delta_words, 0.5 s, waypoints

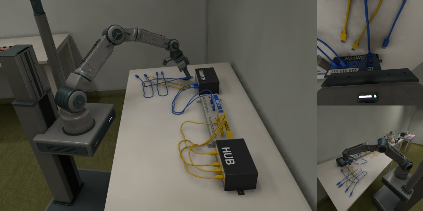R 120 763 1502, 41 91 0, -1 0 100, 13. Base. Camera 816, -4 54 84, 100 8 0

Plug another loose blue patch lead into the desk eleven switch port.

R right 20 down 1 tipnear 1 cw 2 tipright 2 close 13 B500500500
